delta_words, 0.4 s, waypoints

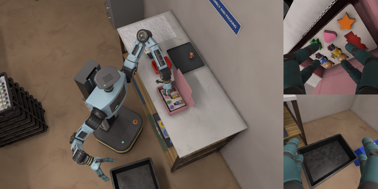R -263 1583 247, 79 53 -30, -23 -19 -95, 112, tips 19 -66 131, 19 66 131, -19 66 131, -19 -66 131. L 164 1621 831, 18 96 -22, 35 15 93, 47, tips 19 34 132, 19 -29 131, -19 -29 131, -19 29 131. Base. Camera 2519, -3 89 45, 100 3 0

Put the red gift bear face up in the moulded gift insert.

R away 1 tipaway 0 L left 41 up 54 away 139 tipaway 8 cw 21 tipleft 13 close 4t500495499i500500500m500501500r500500500 B500500500
